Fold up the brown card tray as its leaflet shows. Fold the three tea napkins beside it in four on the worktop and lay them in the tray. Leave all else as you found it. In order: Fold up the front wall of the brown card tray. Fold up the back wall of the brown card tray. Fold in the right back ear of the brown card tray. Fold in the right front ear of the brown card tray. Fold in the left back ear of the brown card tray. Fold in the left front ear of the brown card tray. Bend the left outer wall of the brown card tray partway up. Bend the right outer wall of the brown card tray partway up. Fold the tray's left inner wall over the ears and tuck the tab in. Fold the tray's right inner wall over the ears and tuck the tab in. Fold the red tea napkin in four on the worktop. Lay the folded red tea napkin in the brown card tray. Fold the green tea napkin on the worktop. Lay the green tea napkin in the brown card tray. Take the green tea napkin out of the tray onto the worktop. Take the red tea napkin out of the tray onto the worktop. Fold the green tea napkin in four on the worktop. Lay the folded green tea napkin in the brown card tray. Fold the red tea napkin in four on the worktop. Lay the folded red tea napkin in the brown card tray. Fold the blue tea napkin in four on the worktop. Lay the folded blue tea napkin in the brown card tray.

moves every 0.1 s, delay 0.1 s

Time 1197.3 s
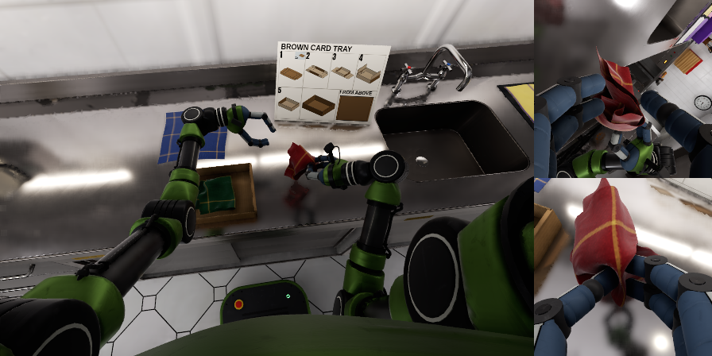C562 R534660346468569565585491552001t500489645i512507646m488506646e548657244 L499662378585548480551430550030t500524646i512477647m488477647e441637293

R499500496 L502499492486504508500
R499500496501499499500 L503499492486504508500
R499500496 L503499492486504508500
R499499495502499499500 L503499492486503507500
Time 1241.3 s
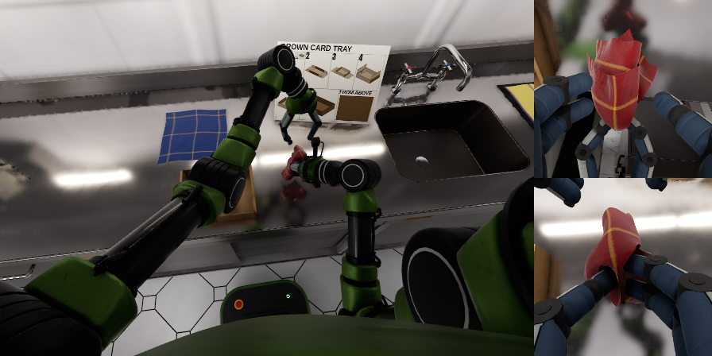C562 R527661350490574567599500514001t500489645i512508646m488506646e550656236 L524655368504594466599500514050t500535646i512467647m488467646e471617307

L501528486
L501527487
L500520490
hold
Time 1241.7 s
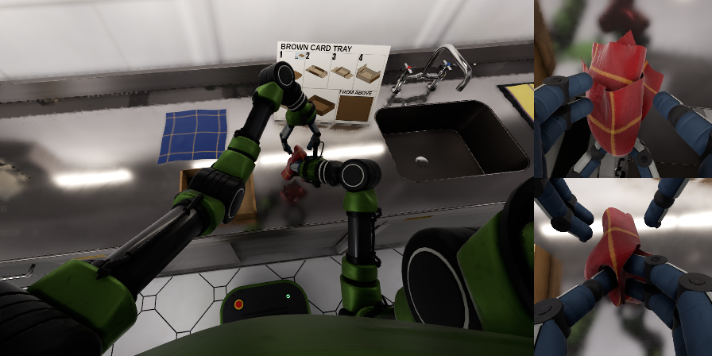C562 R527661350490574567599500514001t500489645i512508646m488506646e550656236 L524663365504594466599500514050t500535646i512467647m488467646e470622303

hold
hold
hold
R496498498 L496496499t500496500i500505500m500504501
R493497496 L492493499t500495500i500506500
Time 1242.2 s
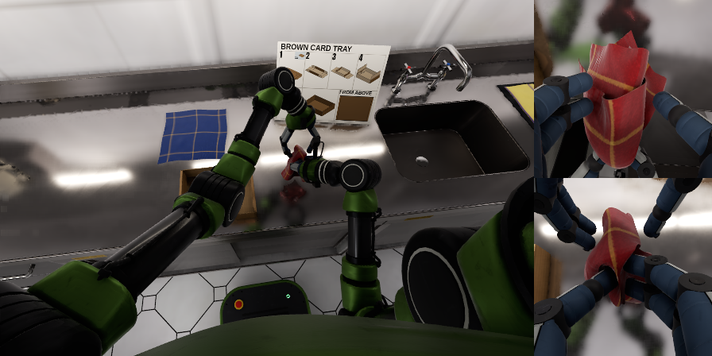C562 R527661350490574567599500514001t500489645i512508646m488506646e550656236 L524665364504594466599500514050t500534646i512467647m488467646e470623302

R489496495 L489490498500500501500t500495500i500506500m500505500
R487496494 L487489498t500498499i500502499m500502499
R486495494 L485489497499500502500t500494499i500505499m500505499
R484495493 L484489497499500502500t500498500i500502500m500502500
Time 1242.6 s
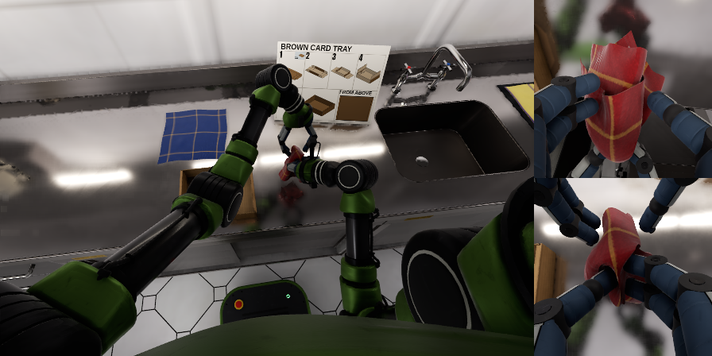C562 R524660349490574567599500514001t500489645i512508646m488506646e551656236 L521663364504594466599501514039t500529645i512473647m488472646e469624302

R483494493 L482489497499500502500t500495499i500505499m500504499
R481494492 L481489496499501503500t500501500i500499500m500500501
R480494492 L479489495499501503500
R479493491 L479489495499501504500t500502501
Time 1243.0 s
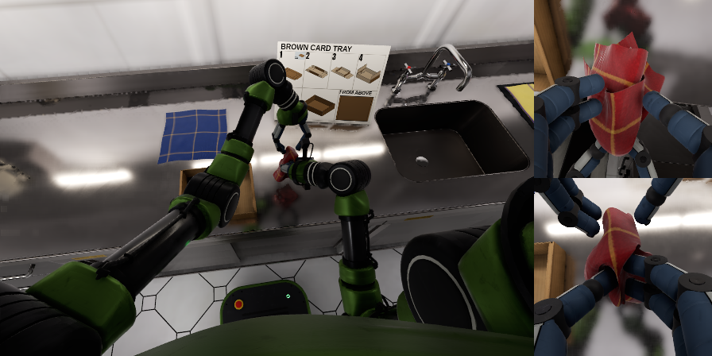C562 R519659347491574567599500514001t500489645i512508646m488506646e552656235 L516659363501594465599504513034t500526645i512476646m488475646e467625302

R478493491499499500500 L478490495499500504500
R478493490 L478490495499500504500
R478493491 L479491495499500504500
R479493491500500500500 L480492496499501504500
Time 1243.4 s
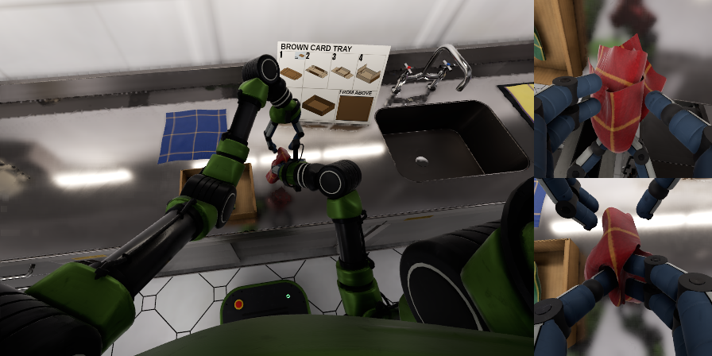C562 R512657344490574566599500515001t500489645i512508646m488506646e553656236 L509657362497593464599508513036t500528646i512474646m488474647e465626301

R480493492 L482493496498501506500
R482494492 L484494498498501508500
R484494493 L487495499498501511500
R486495493 L491497500498501513500
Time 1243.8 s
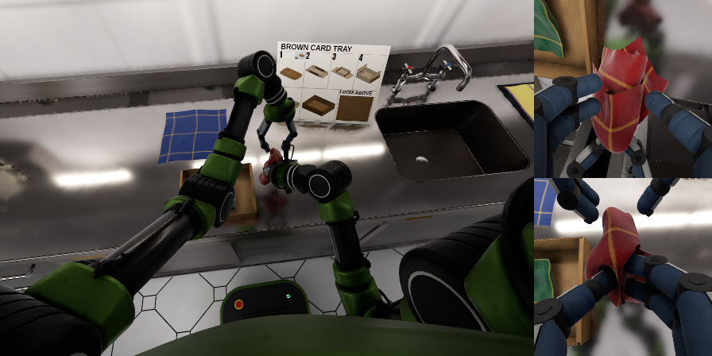C562 R506655342490574566599500514001t500489645i512508646m488506646e555656237 L504655361491592463598514512036t500528646i512474646m488474647e464626302

R487496494 L494498500498502515500
R488496495 L496499501498502517500
R491497496 L500500502498502518500
L504501504498501519500
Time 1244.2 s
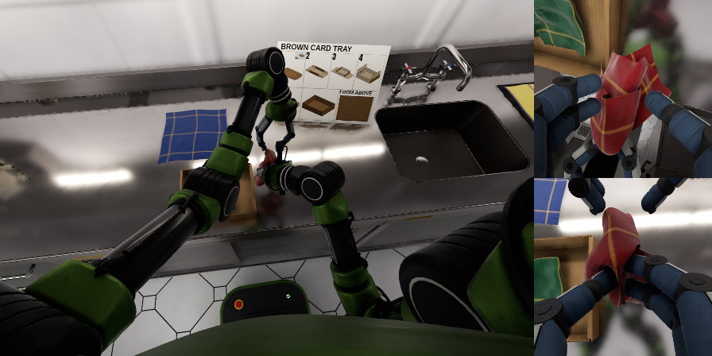C562 R503654341490574566599500514001t500489645i512508646m488506646e556656238 L502654362476589461595530510036t500528646i512474646m488474647e467622304

L507502504498501518500
L508503505498501518500
L508504504498502516500
L506503503499502513500
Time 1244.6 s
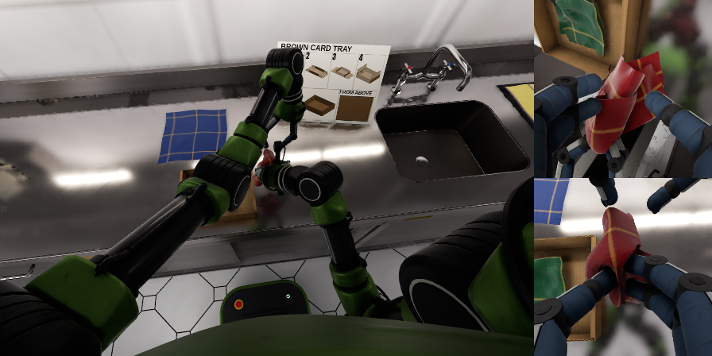C562 R502653340490574566599500514001t500489645i512508646m488506646e556656239 L503655364459581459587549508036t500528646i512474646m488474647e474614307

L504502501500501509500
hold
hold
hold
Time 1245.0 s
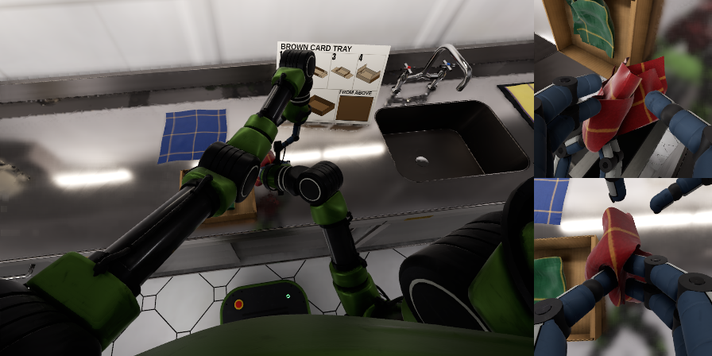C562 R502653340490574566599500514001t500489645i512508646m488506646e555656239 L504656365450576459582557507036t500528646i512474646m488474647e478607309

hold
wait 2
R500500499499500503500 L499501498
R500500499499500507500 L498502498
R500499499498500512500 L497504497500501501500
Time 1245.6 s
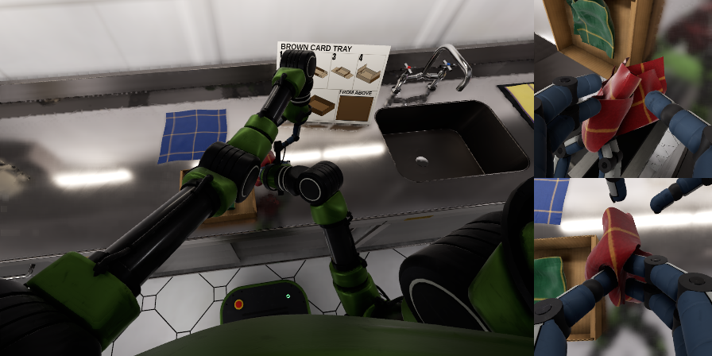C562 R502653340490575566599501514001t500489645i512508646m488506646e555656239 L504656365450576459582557507036t500528646i512474646m488474647e478607309

R500499498498500515500 L497505497
R500499499498500516500 L497506496500500502500
R500500499498500514500 L497507496500500502500
R500500499499500510500 L497508495499500502500
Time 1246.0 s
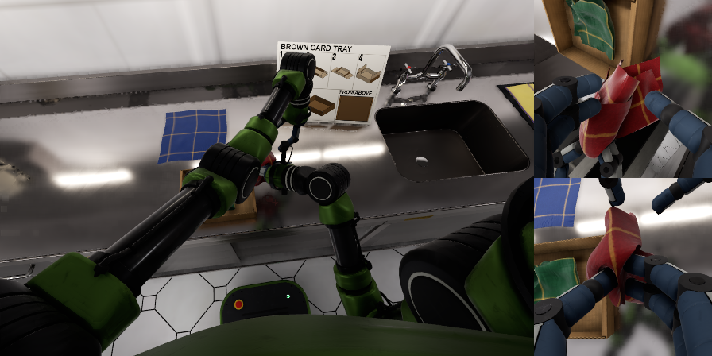C562 R502653340479574564598515514001t500489645i512508646m488506646e555656235 L504657364449576459581558506036t500528646i512474646m488474647e479608309

L497508496
L497507496500500502500
L497506497
L498506496500500502500
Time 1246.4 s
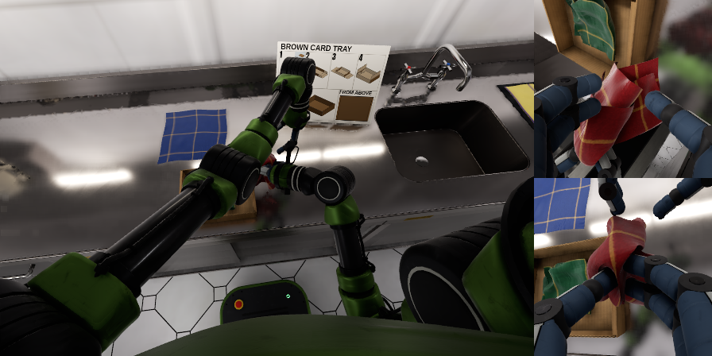C562 R502654341473572563596524514001t500489645i512508646m488506646e555655233 L503660363447574458580560506036t500528646i512474646m488474647e478609309

L498505497
hold
hold
hold
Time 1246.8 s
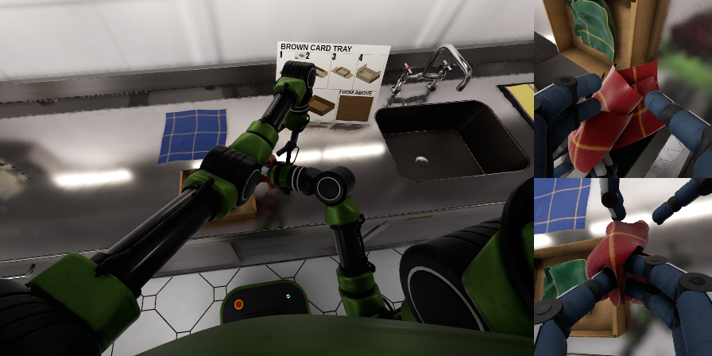C562 R502654341473572563596524514001t500489645i512508646m488506646e555655233 L503662363446573458579561506036t500528646i512474646m488474647e479609308

R499499499
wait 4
L498499498
hold
hold
hold
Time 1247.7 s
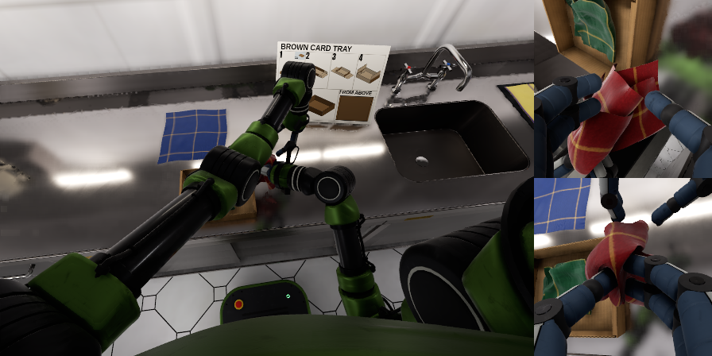C562 R502653341473572563596524514001t500489645i512508646m488506646e555655233 L503662363446573458579561505036t500528646i512474646m488474647e479609308

hold
L500501498
L502504498
L503506497
L503508496
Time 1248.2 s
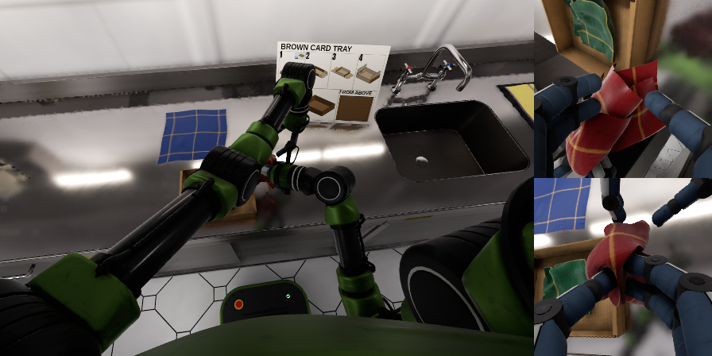C562 R502653341473572563596524514001t500489645i512508646m488506646e555655233 L503663363446573458579561505036t500528646i512474646m488474647e479609308

L501509495
L499509494
L497508493
L495507492
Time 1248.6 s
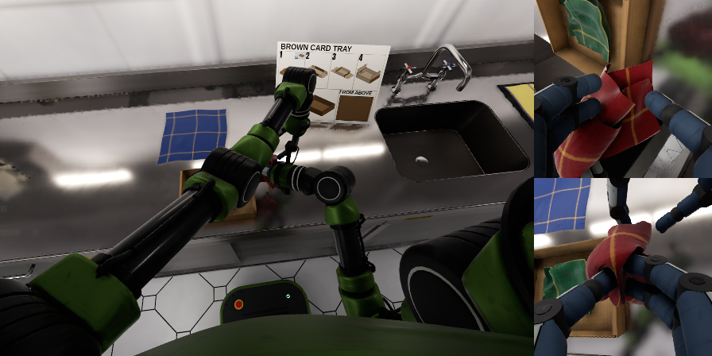C562 R502653341473572563596524514001t500489645i512508646m488506646e555655233 L504666362446573458579561505036t500528646i512474646m488474647e479610308

L494506491
L494504492
L495502494
hold
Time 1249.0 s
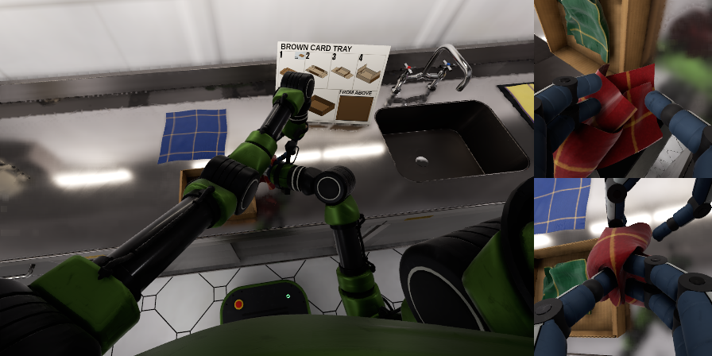C562 R502653341473572563596524514001t500489645i512508646m488506646e555655233 L502668359446573458579561506036t500528646i512474646m488474647e478614305

hold
hold
L499500498
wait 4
Lt500495500i500504500m500506499
hold
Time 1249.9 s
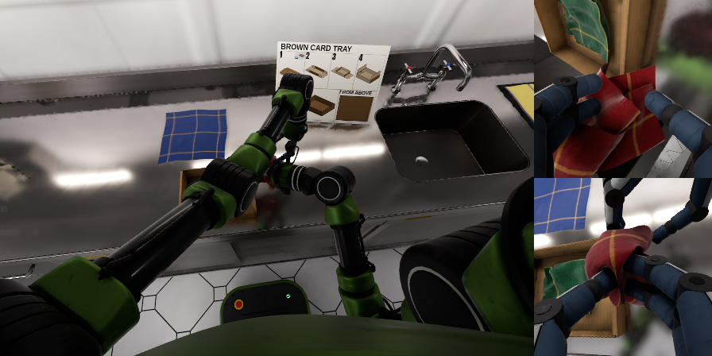C562 R502653341473572563596524514001t500489645i512508646m488506646e555655233 L502668359446573458579561505036t500528646i512474646m488474647e477615305

Lt500495500i500504500m500506500
Lt500495500i500504500m500505500
Lt500495500i500504500m500505500
Lt500495500i500504500m500505500
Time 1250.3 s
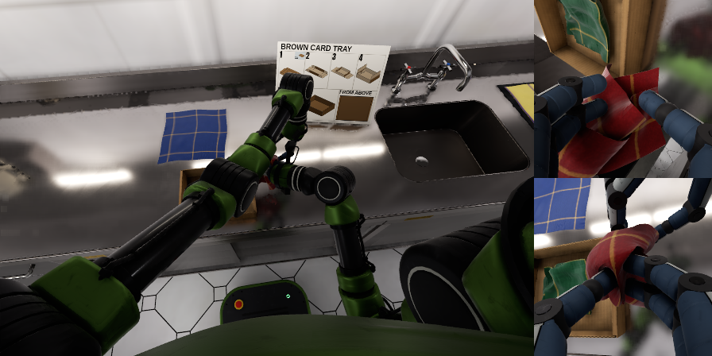C562 R502653341473572563596524514001t500489645i512508646m488506646e555655233 L502668359446573458579561505025t500521646i512479646m488481647e477615305

Lt500495500i500504500m500505500
Lt500495500i500504500m500505500
Lt500495500i500504500m500505500
Lt500495500i500504500m500505500
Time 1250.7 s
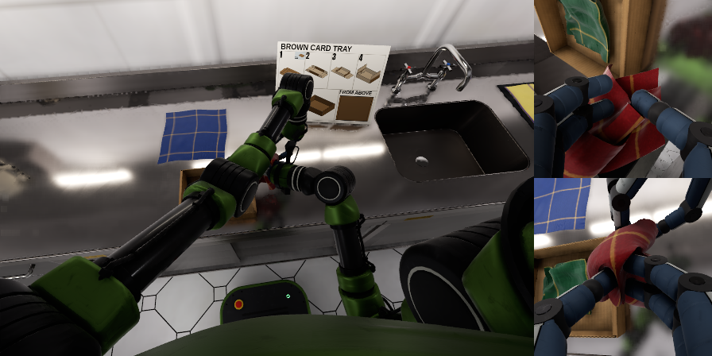C562 R502653341473572563596524514001t500489645i512508646m488506646e555655233 L502668359446573458579561505013t500515646i512483646m488486647e477615305

Lt500495500i500504500m500505500
Lt500495500i500504500m500505500
Lt500495500i500505500m500506500
Lt500495500i500505500m500506500
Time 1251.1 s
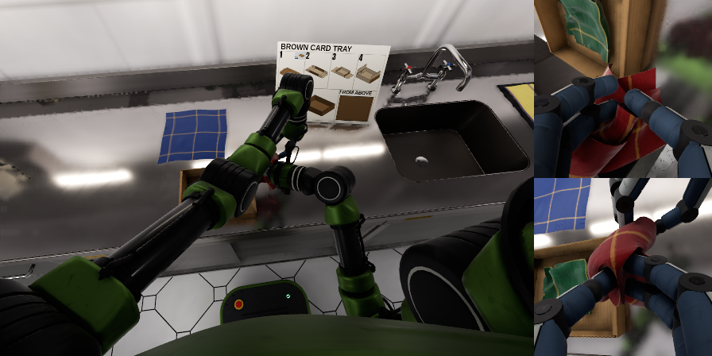C562 R502653341473572563596524514001t500489645i512508646m488506646e555655233 L502668359446573458579561505002t500509646i512488646m488492647e477615305

Lt500494500i500505500m500506500
Lt500494499i500505500m500506499
Li500505500m500504498
Lt500497498i500505500
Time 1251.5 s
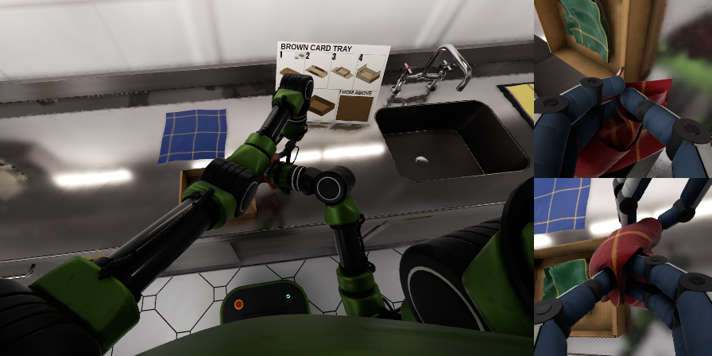C562 R502654341473572563596524514001t500489645i512508646m488506646e555655233 L502668359446573458579561505000t500506647i512494647m488494649e477615305

Lt500496498i500503500m500506498
Lt500493497i500502499m500508497
Lt500490495i500504497m500511495
Lt500487495i500505497m500512495
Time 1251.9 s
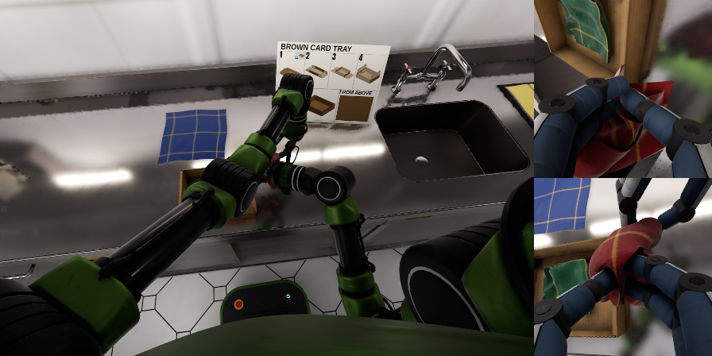C562 R502654341473572563596524514001t500489645i512508646m488506646e555655233 L502668359446573458579561505000t500506647i512496647m488494649e477615305

Lt500488494i500505497
hold
hold
hold
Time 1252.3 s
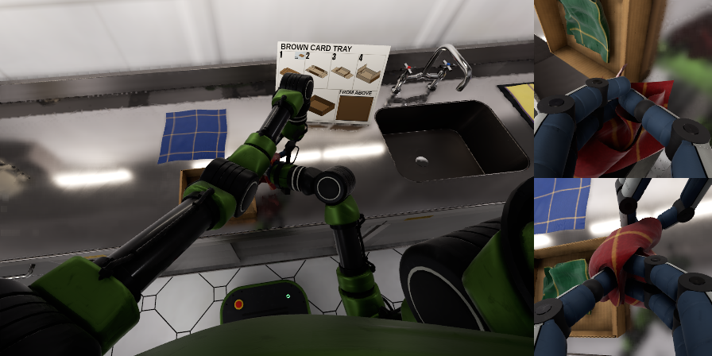C562 R502654341473572563596524514001t500489645i512508646m488506646e555655233 L502668359446573458579561505000t500505646i512497646m488493649e477615305

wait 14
R501499499500500499500 L500498499501500498500
R504500499499500498500 L500498500502500495500
R506500500498500497500 L501497501503501493500
R508501500498500496500 L501497502504501491500
R509501501497499496500 L503497502504501490500
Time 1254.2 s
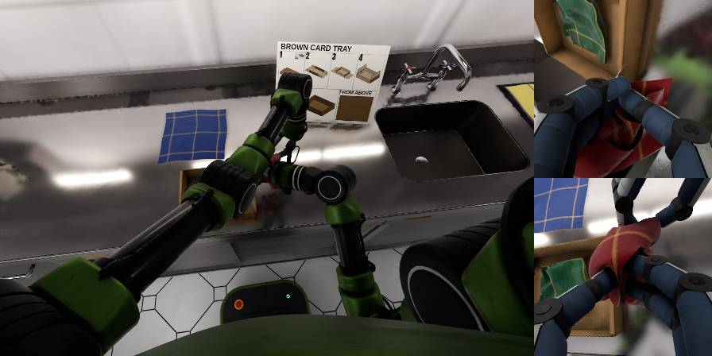C562 R503654341474573563596522514001t500489645i512508646m488506646e555656233 L502668359449576459581558506000t500505646i512497646m488493649e476617304

R510501501497499495500 L503497502504500489500
R511501501497499495500 L505495503505500488500
R512501501497500494500 L505494504506500487500
R513502501496500494500 L506493505507501486500
